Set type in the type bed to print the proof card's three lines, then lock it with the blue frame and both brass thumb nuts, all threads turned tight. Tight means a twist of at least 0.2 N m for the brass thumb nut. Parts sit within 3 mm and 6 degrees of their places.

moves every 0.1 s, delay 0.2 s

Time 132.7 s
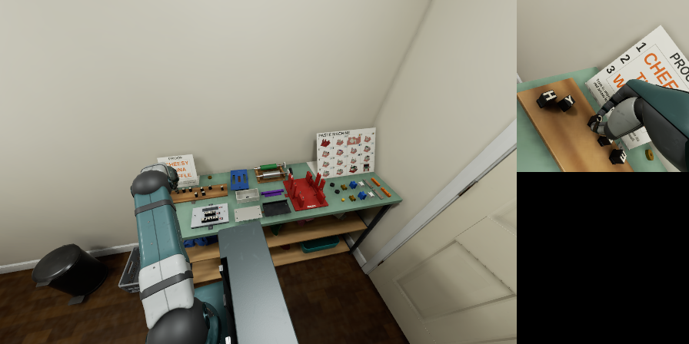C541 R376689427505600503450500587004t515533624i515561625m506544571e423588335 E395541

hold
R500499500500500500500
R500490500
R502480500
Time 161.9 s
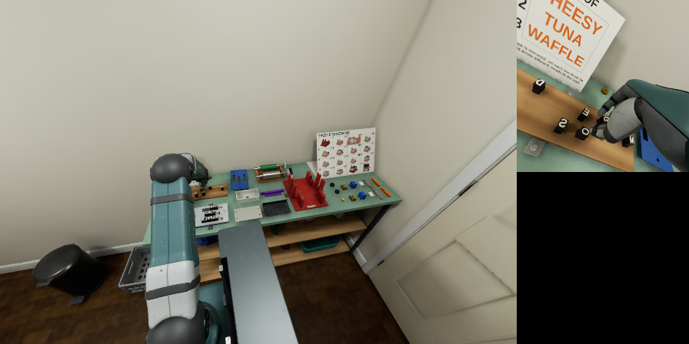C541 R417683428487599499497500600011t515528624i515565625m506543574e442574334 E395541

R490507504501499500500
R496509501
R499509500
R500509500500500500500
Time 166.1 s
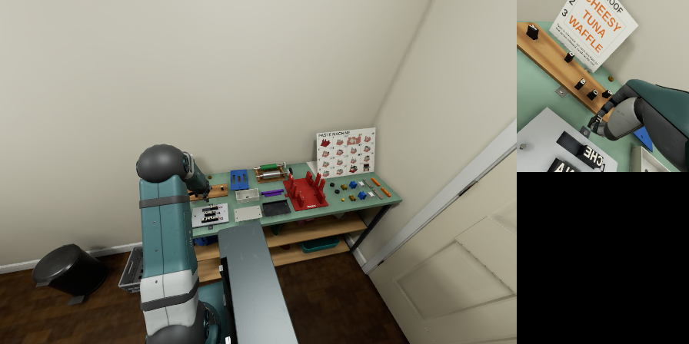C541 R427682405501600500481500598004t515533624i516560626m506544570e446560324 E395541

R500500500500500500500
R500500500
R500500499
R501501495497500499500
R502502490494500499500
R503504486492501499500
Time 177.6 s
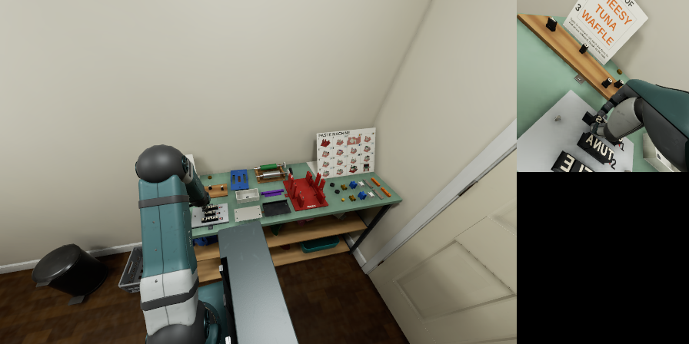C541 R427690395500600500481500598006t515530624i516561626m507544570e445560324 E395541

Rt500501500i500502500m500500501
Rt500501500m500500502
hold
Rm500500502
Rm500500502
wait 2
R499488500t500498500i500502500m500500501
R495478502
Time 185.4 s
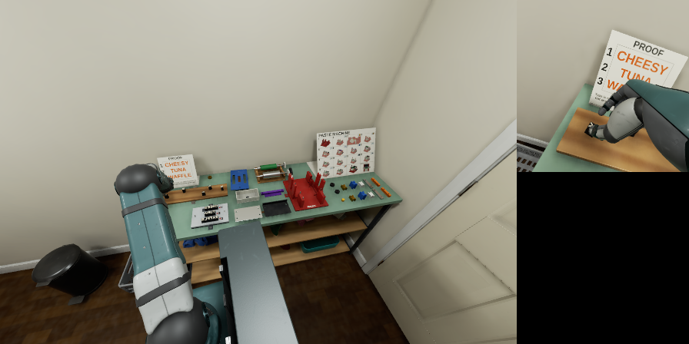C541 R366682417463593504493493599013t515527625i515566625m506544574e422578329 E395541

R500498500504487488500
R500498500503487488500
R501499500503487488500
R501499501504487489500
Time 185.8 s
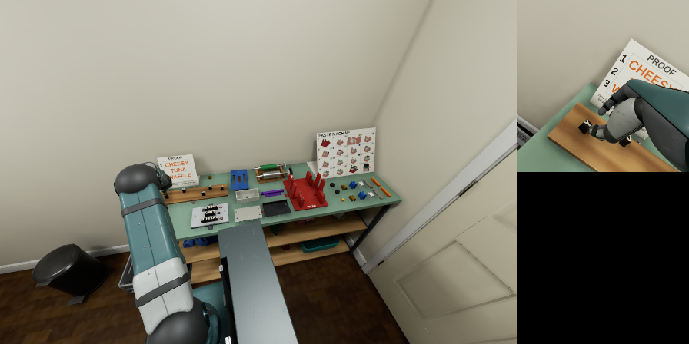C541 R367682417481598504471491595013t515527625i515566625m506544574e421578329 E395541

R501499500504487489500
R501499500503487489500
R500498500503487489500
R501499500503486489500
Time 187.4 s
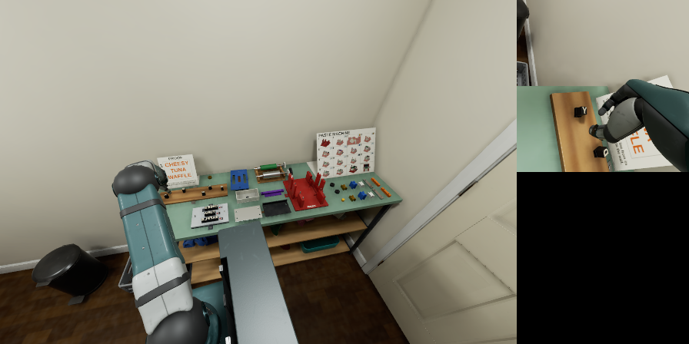C541 R369681418516597518426499568012t515528625i515566625m506544574e420578329 E395541

R495503496510487494500
R495503496511487494500
R494503496511488494500
R494504496511488494500
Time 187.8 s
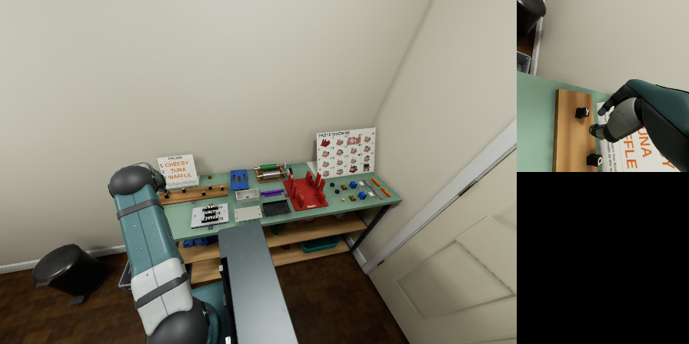C541 R367682417519591536415497552011t516528625i515565625m506544574e419577327 E395541

R495504496511488494500
R495503496511489494500
R496503496509491495500
R497504497507493496500
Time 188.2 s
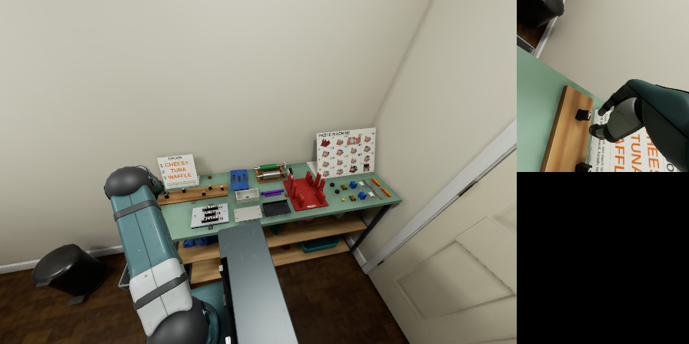C541 R364683416519582554407498536011t516528625i515565625m506544574e417577326 E395541

R498507498504495497500
R499510499502497498500
R499510500
R500509500
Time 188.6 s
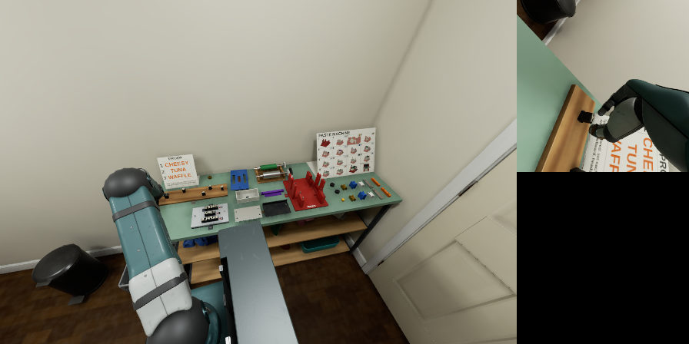C541 R364686415518577561404500528011t516528625i515565625m506544574e416579327 E395541

R500506500
hold
hold
Rt500505500i500496500
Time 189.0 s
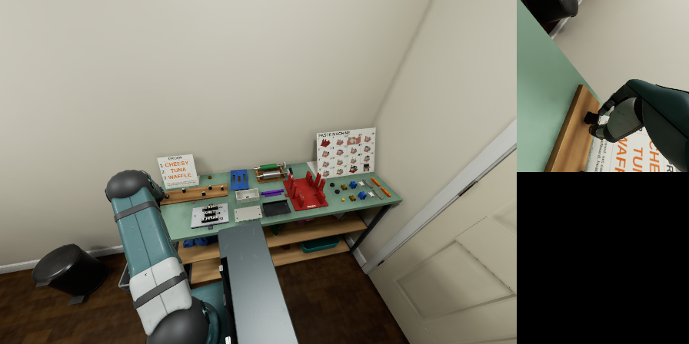C541 R363688416518577562404500528011t516528625i515565625m506544574e415581327 E395541

hold
Rt500505500i500496500
Rt499505500i500496500
Rt500501500i500499500
Rt500503499i500498499m500499499
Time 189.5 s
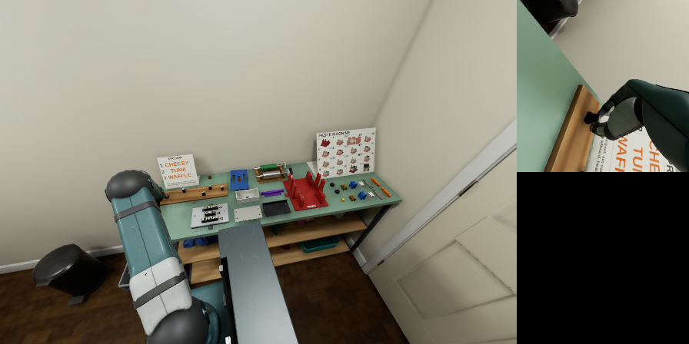C541 R363688416518577562404500528005t516532625i516562625m506544574e415581327 E395541

Rt500505499i500495499m500499497
hold
Rm500500497
hold
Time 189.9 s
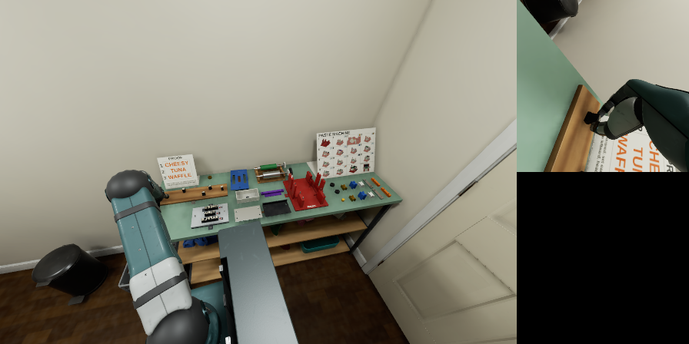C541 R363688415518577562404500528004t515533625i515561626m506543572e415581327 E395541

hold
R500501500
hold
R500501500497503501500
R500501501493505503500
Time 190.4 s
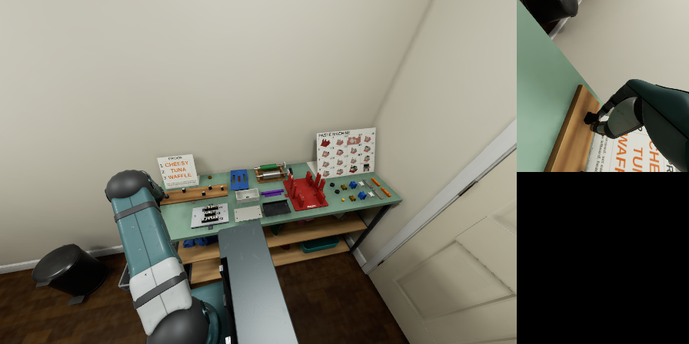C541 R363688416518577562404500528004t515533625i515561626m506544570e415581328 E395541

R500500502490508503500
R500500502489509504500
R500501502489510505500
R500501502489510505500
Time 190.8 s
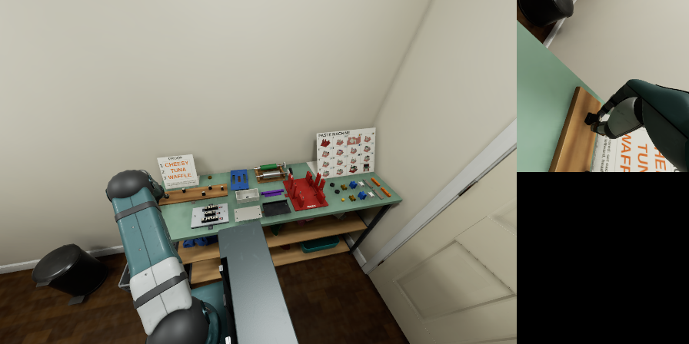C541 R363689416520584551407500536004t514534625i515561626m506544570e416582328 E395541

R500501503490510505500t502504499
R500501502490511505500
R501501502491511505500
R501501502492511506500
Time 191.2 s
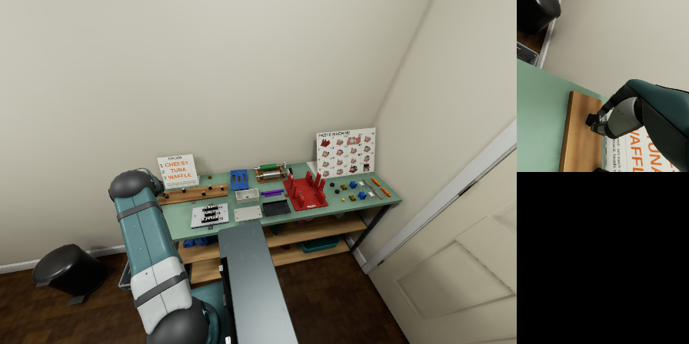C541 R363689416520592534414500551004t514533625i515561626m506544570e416583329 E395541

R501501502492512506500
R501501502492512506500
R501501502493512506500
R501501502493512507500
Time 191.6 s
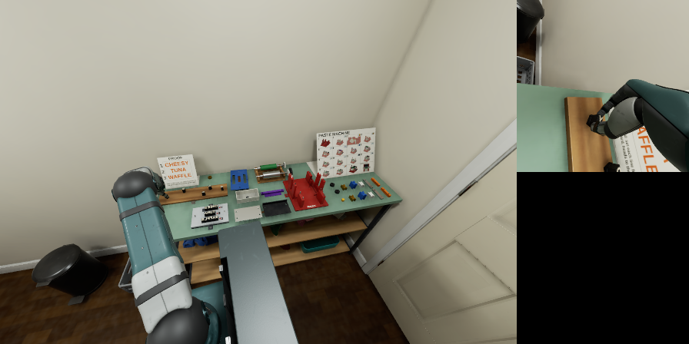C541 R363689416516597519424500565004t515533625i515561626m506544570e416585330 E395541

R501502502494513507500
R501502501494512507500
R502501501495512507500
R502501501495512507500
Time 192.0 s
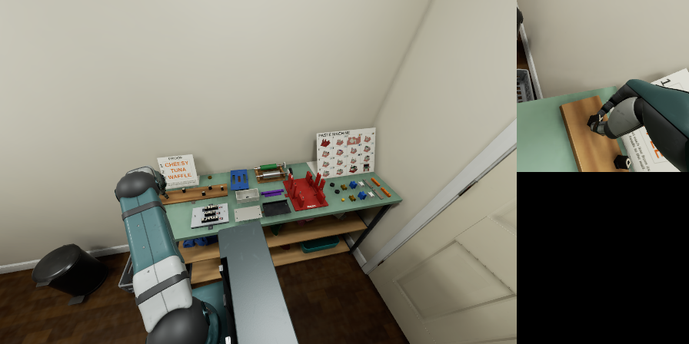C541 R364689417508599507438500578004t515533625i515561626m506544570e417585331 E395541

R501502501496510506500
R501502501498507505500
R501501500499504503500
hold
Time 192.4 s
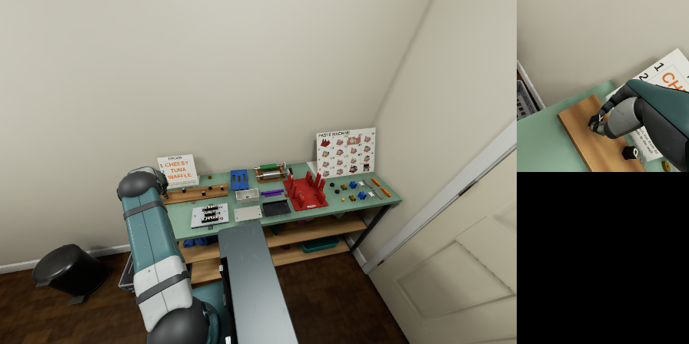C541 R364689417499600499451500587004t515533625i515561626m506544570e418586331 E395541

hold
R500499500
R500489500
R503479500500500500500
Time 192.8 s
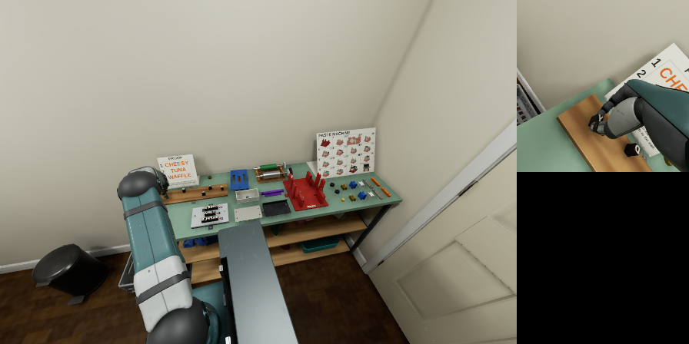C541 R364689416497600499453500588004t515533625i515561626m506544570e418585331 E395541

R517477496500502500500
R533481492500504500500
R544489490500506500500
R550497489500507500500
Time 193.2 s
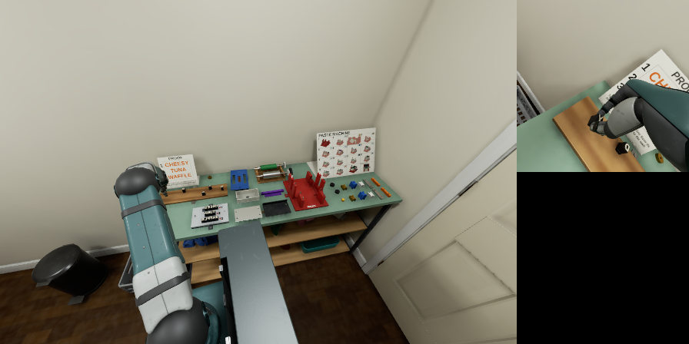C541 R369682415497600499455500589004t516533625i515561626m506544570e422576328 E395541

R552500488499507499500
R553501488499507499500
R553501489500508500500
R553501489500508500500
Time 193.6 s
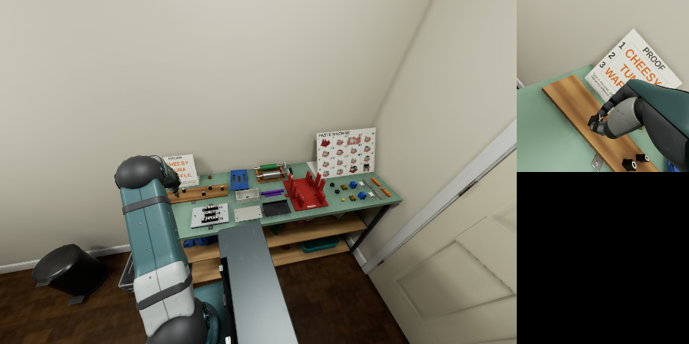C541 R390680410497600499465500594004t516533625i515561626m506544570e432566325 E395541

R550502490500508499500
R545504491499507499500
R535505493499506499500
R523504496500504500500
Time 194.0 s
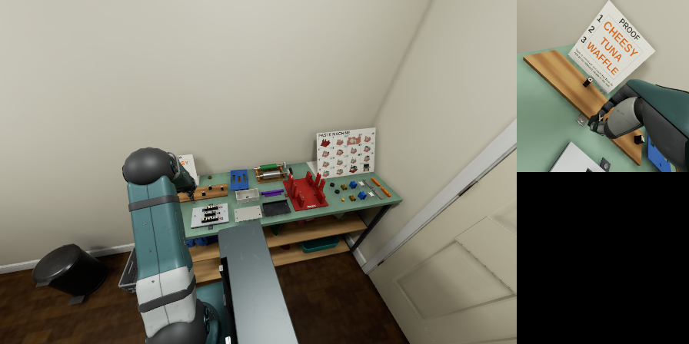C541 R412681405497600500476500597004t516533625i515561626m506544570e441560323 E395541

R512502498
hold
hold
hold
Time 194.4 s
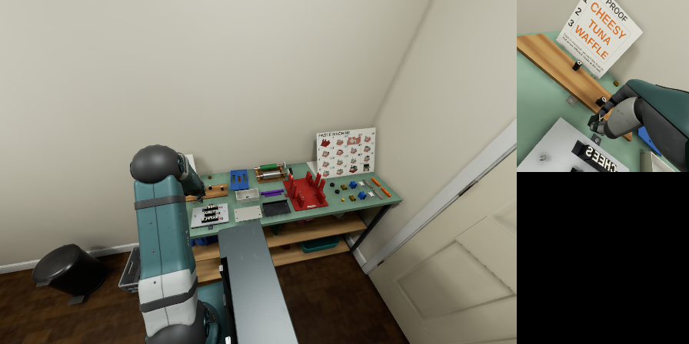C541 R420682403497600500481500598004t516533625i515561626m506544570e443560323 E395541

R502502495497501499500
R503504490494501499500
R504506485491502499500
R505507483490502499500
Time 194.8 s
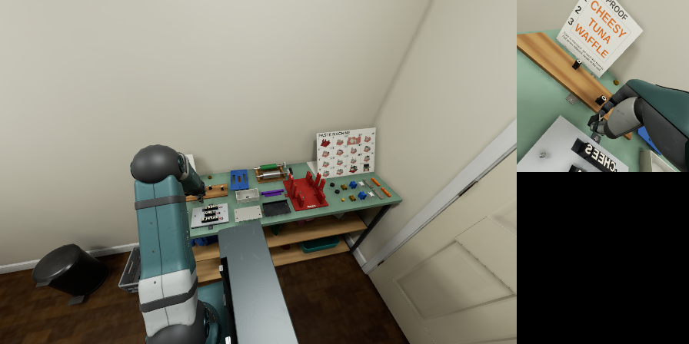C541 R421683402498600497481503598004t516533625i515561626m506544570e443559323 E395541

R504508486492501499500
R502508491494501499500
R502507496
R503506499499500499500
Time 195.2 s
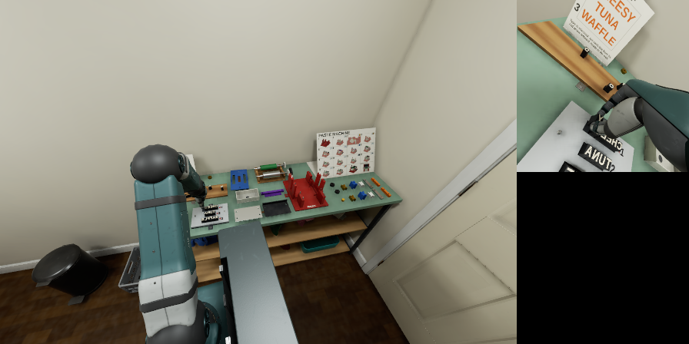C541 R423686395499599484484515597004t516533625i515561626m506544570e443560324 E395541

R503505500
R501503500
R500502501
hold
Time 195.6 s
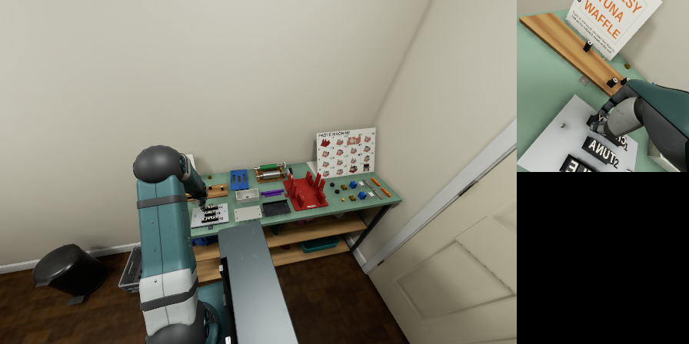C541 R424688394500598482484518597004t516533625i515561626m506544570e444561325 E395541

R500501501
R500501502501500500500
R500501500504500501500
R501501498507500502500
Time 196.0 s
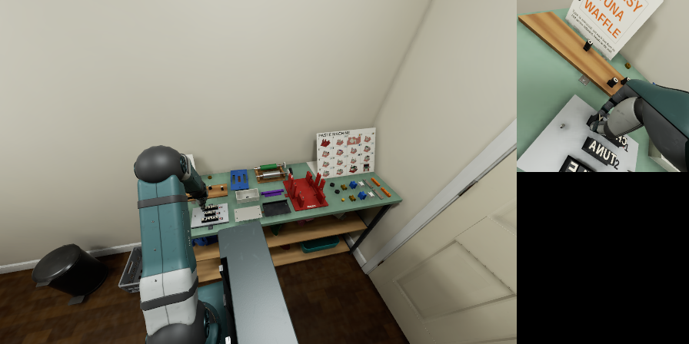C541 R424689395500598482484517597004t516533625i515561626m506544570e444561325 E395541

R501501497509500502500
R501501496509500502500
R501502496507500502500
R500502497505500501500
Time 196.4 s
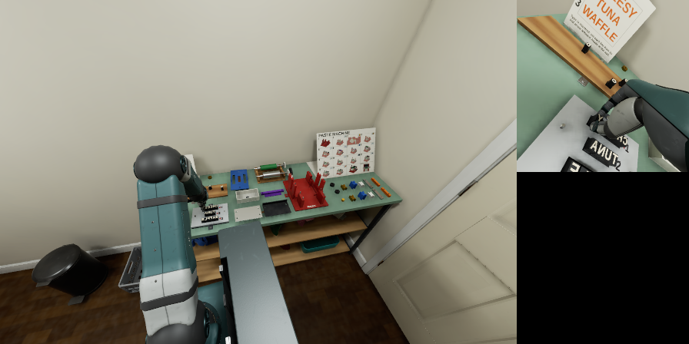C541 R424689394497600493484506598004t516533625i515561626m506544570e444560324 E395541

R500502499
R500502500t499503499i500497499
R500502501t500501500i500499500
R500501501t500499500i500501500
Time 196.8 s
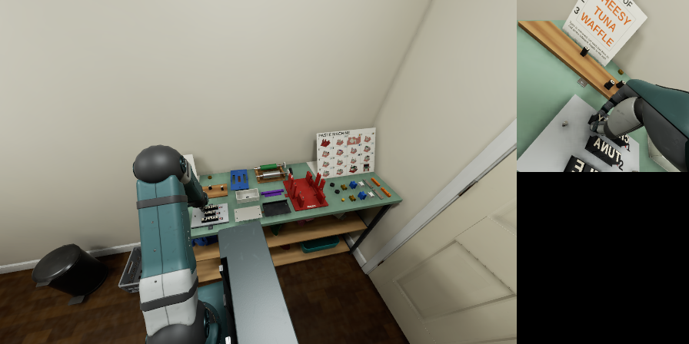C541 R424690394496600499484500599004t516533625i515561626m506544570e444561324 E395541

Rt500497500i499504500
Rt500496500i499504500
hold
Ri500501500m500500501
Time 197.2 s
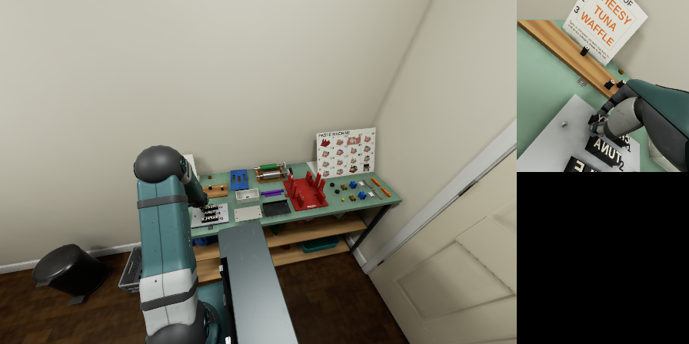C541 R424690394496600499484500599007t516531625i515562626m506544570e444561325 E395541

Rt499500500m500500502
Rt499501499
Rm500500502
Rm500500502
R500498500t500499500i500501500m500500502
R500487500
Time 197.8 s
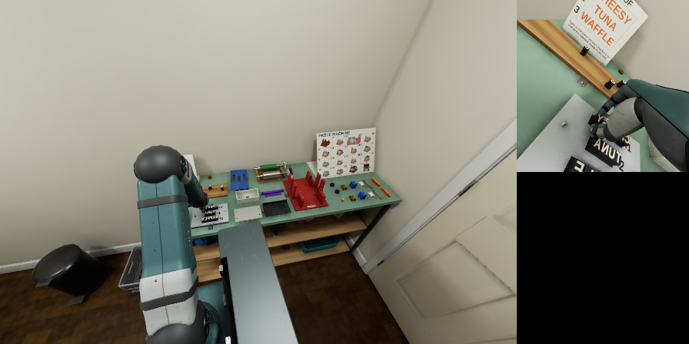C541 R424690394496600499484500599009t515530624i515564626m506543573e444561325 E395541

R504477498
R519475489500502499500
R535478481501504498500
R541483478500505498500
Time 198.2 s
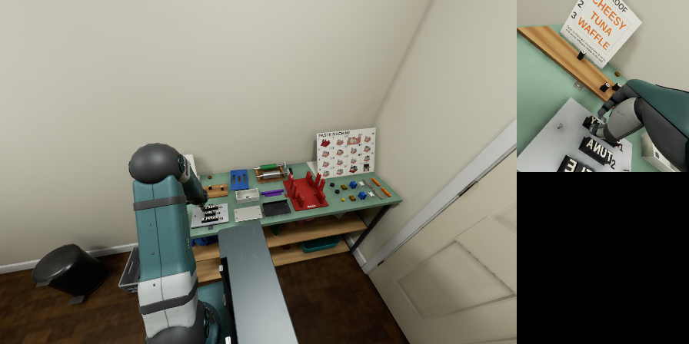C541 R428683392497600499485500599010t515529624i515565626m506544574e446555319 E395541

R539487479500505498500
R531491483500504498500
R522494488499503499500
R512497494499502499500
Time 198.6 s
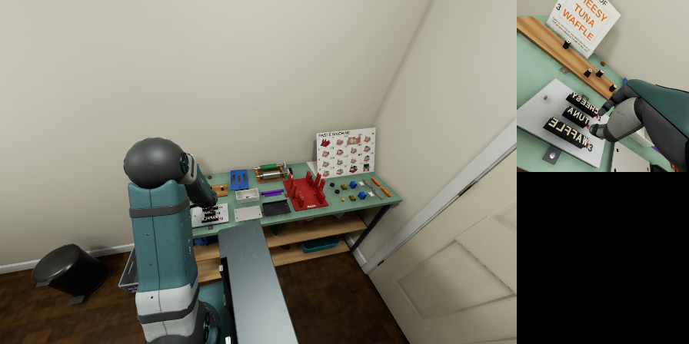C541 R443676383499600501492499600010t515529624i515565626m506544574e453548310 E395541

R505499499
hold
hold
B501500499
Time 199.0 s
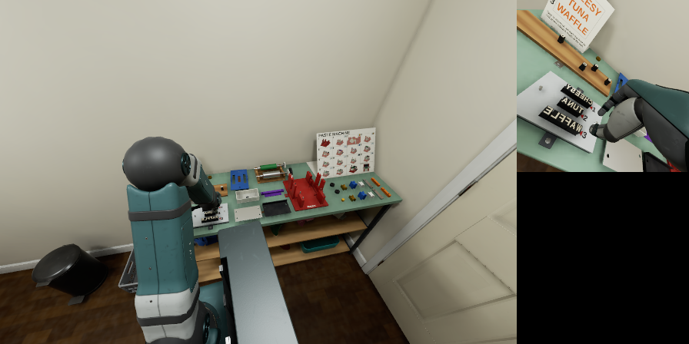C541 R446675382500600500494500600010t515529624i515565626m506544574e454547309 E395541

B509500489
B524499472
B539498455
R498500499 B546498448
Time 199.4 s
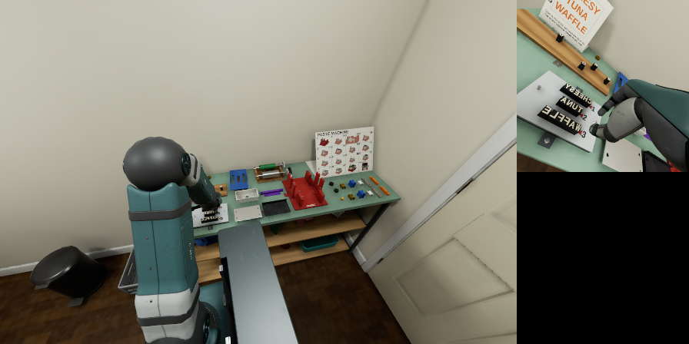C541 R446675381500600500494500600010t515529624i515565626m506544574e453547309 E395541

B545498451
B536499460
B520499476
hold
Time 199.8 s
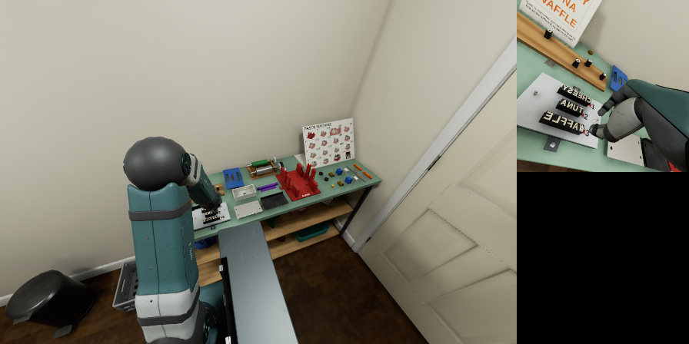C541 R447676382500600500494500600010t515529624i515565626m506544574e455547309 E395541

R502500501
hold
hold
hold
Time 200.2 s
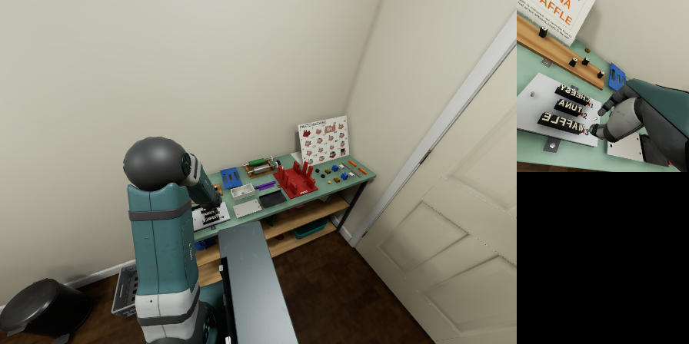C541 R446676382500600500494500600010t515529624i515565626m506544574e454547309 E395541

hold
R501500509500502501500t500495500i500505500
R502501519501504503500t500483500i500517500
R503501529501507504500t500472500i500528500
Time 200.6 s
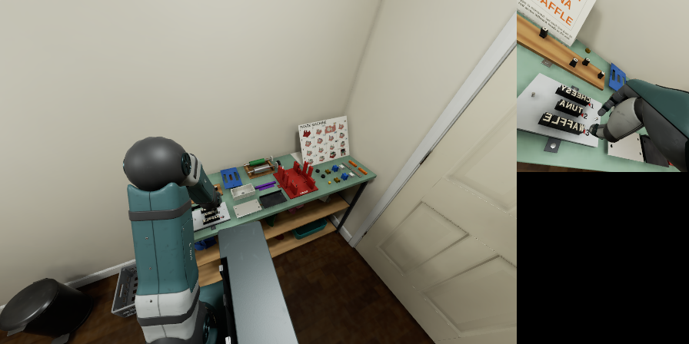C541 R446676383499600500495500600011t515528624i515566626m506544574e454547310 E395541

R504501535501508505500t500473500i500526500
R504501538502508505500
R505501539502508505500i500506499
R505501538502508505500
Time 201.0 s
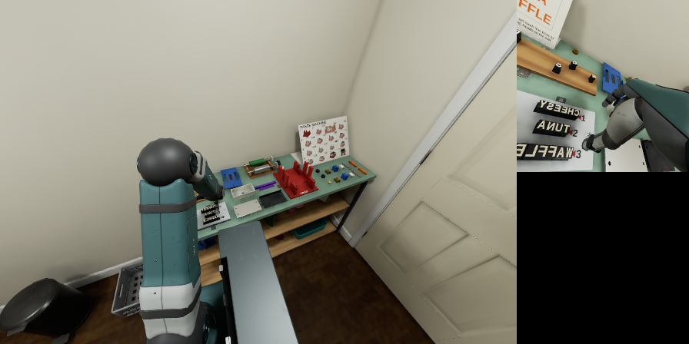C541 R448676398493600502506499600055t515499625i515595626m506544574e455552317 E395541

R505501537502508506500
R505501538502508506500i500501500
R505501538502508506500
R505501538502508506500
